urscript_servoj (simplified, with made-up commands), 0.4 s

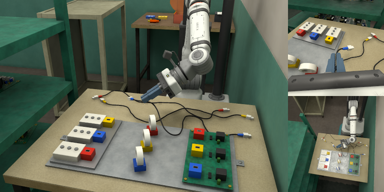R joints -8 5 118 -67 62 -70, 530 -118 91, 32 -78 -54, -92 -40 4, 3. Torso joints 194. Base. Camera 1337 72 519, -87 -21 -45, -23 97 0
servoj([-0.1375, 0.0841, 2.0561, -1.1669, 1.0840, -1.2263])
rq_move(249)
set_torso([0.194])
set_base([0.000, 0.000, 0.0000])

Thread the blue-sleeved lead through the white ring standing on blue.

servoj([-0.3396, 0.2362, 1.8684, -1.1458, 1.2992, -1.1464])
rq_move(255)
set_base([0.000, 0.000, 0.0004])
